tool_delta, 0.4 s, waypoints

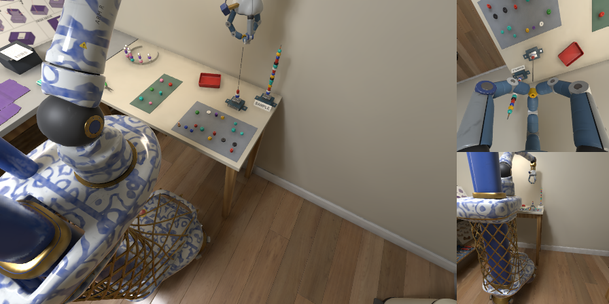R 74 400 702, 0 100 0, -20 0 98, 12, tips 0 -14 132, 12 7 132, -12 7 132. Base. Camera 1479, 5 84 54, 100 -6 0

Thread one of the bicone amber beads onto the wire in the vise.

R499500527500500500488t500504498i494496496m506497496 B500500500
